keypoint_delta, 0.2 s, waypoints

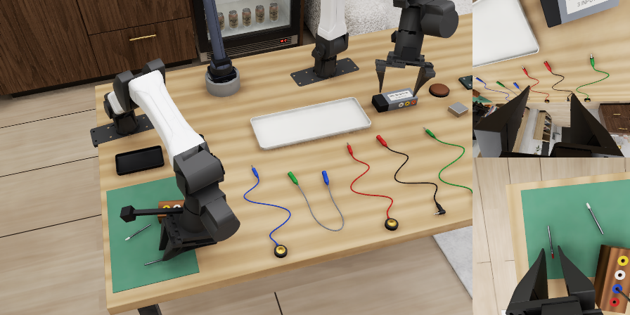R -207 855 557, -33 94 -8, -34 -4 94, 24. L 339 754 923, -13 90 -41, 97 3 -25, 75. Camera 1704, -5 72 69, 100 7 0

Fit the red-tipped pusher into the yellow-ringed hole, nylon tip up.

R514507506471486490474488482 L500500500
